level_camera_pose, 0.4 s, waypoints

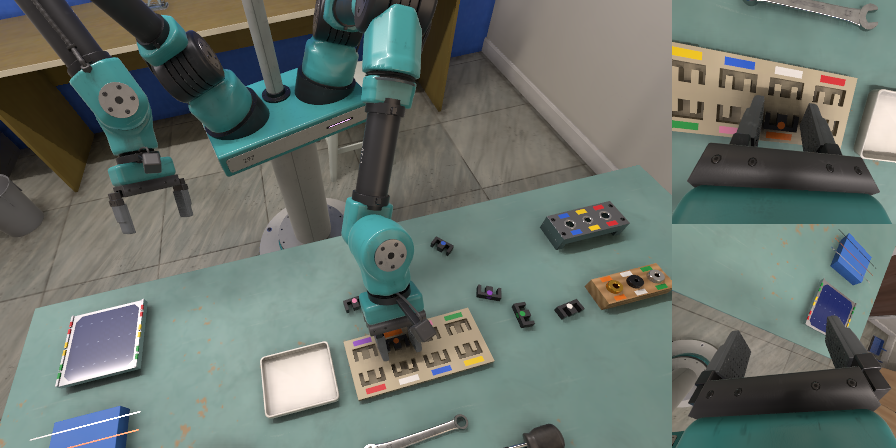R -371 490 395, 13 76 -64, -62 -44 -65, 94. L 50 629 199, 13 84 -53, -97 0 -24, 47. Camera 663, -7 80 59, 100 9 0
R407622349513576436438456435094 L513657300513584447403500476047

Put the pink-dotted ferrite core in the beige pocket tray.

L512654300513584447403500476058
